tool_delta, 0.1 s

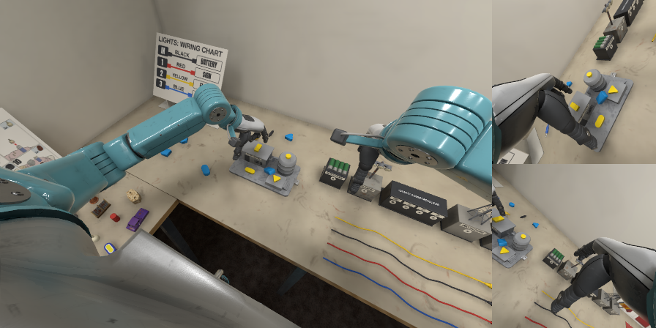R 241 347 269, 0 100 0, 48 0 88, 96, tips 15 -12 123, 21 106 124, 4 106 125. L 16 474 440, -1 100 0, -79 -1 -61, 72, tips 15 12 123, 15 -106 124, 6 -43 75. Base. Head 29 52. Camera 610, 0 78 62, 100 0 0

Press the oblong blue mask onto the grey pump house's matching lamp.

L522492507500500482500t500500500i500500500m500500500 B500500500
